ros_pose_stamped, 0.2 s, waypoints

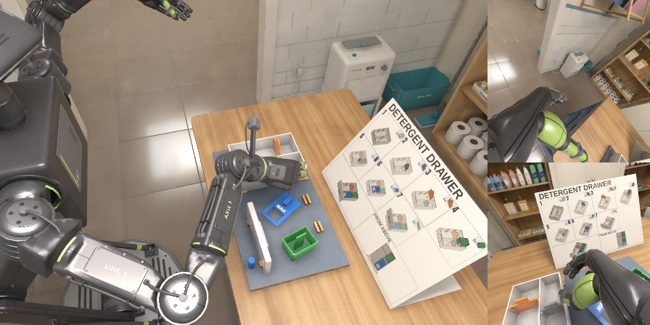R 615 -78 124, 35 60 -72, 85 -52 -2, 28, tips 15 25 124, 24 68 125, 6 68 125, -10 41 63, -22 40 58. L 430 431 308, 61 -59 -52, -44 -80 40, 96, tips 15 12 123, 21 -106 124, 4 -106 125, -13 -107 122, -28 -104 102. Base. Camera 348 -645 892, 16 61 -78, 97 -25 0
right_pose: {position: {x: 0.6152, y: -0.0775, z: 0.1239}, orientation: {x: -0.811, y: -0.452, z: -0.320, w: 0.189}}
right_gripper: {position: 0.0283}
right_thumb: {thumb_x: 0.0151, thumb_y: 0.0249, thumb_z: 0.1242}
right_index: {index_x: 0.0235, index_y: 0.0682, index_z: 0.1250}
right_middle: {middle_x: 0.0063, middle_y: 0.0683, middle_z: 0.1249}
right_ring: {ring_x: -0.0103, ring_y: 0.0406, ring_z: 0.0634}
right_little: {little_x: -0.0219, little_y: 0.0398, little_z: 0.0577}
left_pose: {position: {x: 0.4300, y: 0.4306, z: 0.3079}, orientation: {x: 0.863, y: -0.120, z: 0.396, w: 0.289}}
left_gripper: {position: 0.0960}
left_thumb: {thumb_x: 0.0151, thumb_y: 0.0120, thumb_z: 0.1231}
left_index: {index_x: 0.0211, index_y: -0.1057, index_z: 0.1242}
left_middle: {middle_x: 0.0040, middle_y: -0.1062, middle_z: 0.1253}
left_ring: {ring_x: -0.0125, ring_y: -0.1069, ring_z: 0.1216}
left_little: {little_x: -0.0281, little_y: -0.1044, little_z: 0.1022}
base: {forward: 0.0000, left: 0.0000, turn_left: 0.000}

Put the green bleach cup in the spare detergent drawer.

right_pose: {position: {x: 0.6088, y: -0.1278, z: 0.1231}, orientation: {x: -0.863, y: -0.373, z: -0.309, w: 0.143}}
right_gripper: {position: 0.0286}
right_thumb: {thumb_x: 0.0153, thumb_y: 0.0251, thumb_z: 0.1243}
right_index: {index_x: 0.0235, index_y: 0.0678, index_z: 0.1250}
right_middle: {middle_x: 0.0063, middle_y: 0.0684, middle_z: 0.1248}
right_ring: {ring_x: -0.0103, ring_y: 0.0406, ring_z: 0.0654}
right_little: {little_x: -0.0216, little_y: 0.0397, little_z: 0.0581}
left_pose: {position: {x: 0.4300, y: 0.4308, z: 0.3078}, orientation: {x: 0.863, y: -0.120, z: 0.397, w: 0.288}}
base: {forward: 0.0001, left: 0.0000, turn_left: 0.000}
